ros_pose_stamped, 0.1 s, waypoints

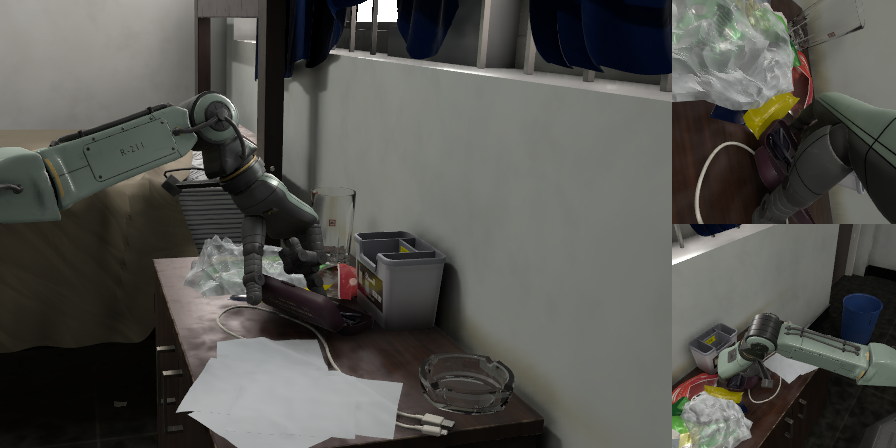R 646 176 33, 8 -48 -87, 84 51 -21, 81, tips 19 -12 148, 20 124 148, 8 52 89, -13 48 80. Camera 373 -819 394, 31 92 -24, 95 -31 4
pose: {position: {x: 0.6455, y: 0.1760, z: 0.0330}, orientation: {x: 0.452, y: 0.856, z: -0.200, w: 0.152}}
gripper: {position: 0.0814}
thumb: {thumb_x: 0.0192, thumb_y: -0.0123, thumb_z: 0.1475}
index: {index_x: 0.0196, index_y: 0.1239, index_z: 0.1484}
middle: {middle_x: 0.0077, middle_y: 0.0523, middle_z: 0.0892}
ring: {ring_x: -0.0132, ring_y: 0.0481, ring_z: 0.0798}

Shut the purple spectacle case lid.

pose: {position: {x: 0.6447, y: 0.1752, z: 0.0337}, orientation: {x: 0.453, y: 0.856, z: -0.195, w: 0.155}}
gripper: {position: 0.0780}
thumb: {thumb_x: 0.0192, thumb_y: -0.0098, thumb_z: 0.1485}
index: {index_x: 0.0196, index_y: 0.1215, index_z: 0.1494}
middle: {middle_x: 0.0078, middle_y: 0.0523, middle_z: 0.0893}
ring: {ring_x: -0.0133, ring_y: 0.0481, ring_z: 0.0799}
